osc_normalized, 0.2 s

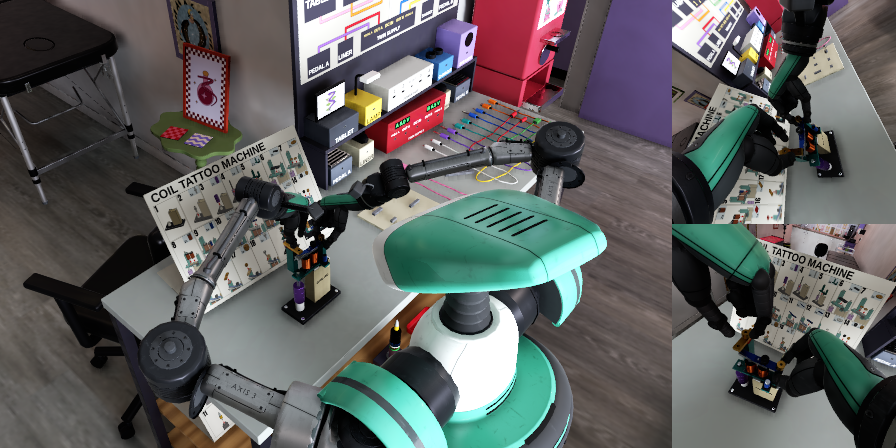R 467 -149 1062, 2 44 -90, 100 4 4, 3, tips 16 33 125, 16 58 126, 7 45 63, -10 43 56, -22 41 51. L 471 -78 1115, 1 -4 -100, -35 93 -4, 9, tips 15 -29 124, 15 -63 125, 6 -44 74, -10 -41 66, -21 -39 59. Base. Camera -223 566 1950, 51 -56 -65, -74 -67 0

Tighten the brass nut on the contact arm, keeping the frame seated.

[0.000, 0.000, 0.000, 0.000, 0.000, 0.000, 1.00, 0.000, 0.000, 0.000, 0.000, 0.000, 0.000, 0.000, 0.000, 0.000, 0.000, 0.000, 0.000, 0.000, 0.000, 0.000, 0.012, 0.000, 0.001, 0.001, 0.000, -0.056, 0.79, 0.000, 0.000, 0.000, 0.000, 0.000, 0.000, 0.000, 0.000, 0.000, 0.000, 0.000, 0.000, 0.000, 0.000, 0.000, 0.000, 0.000, 0.000]
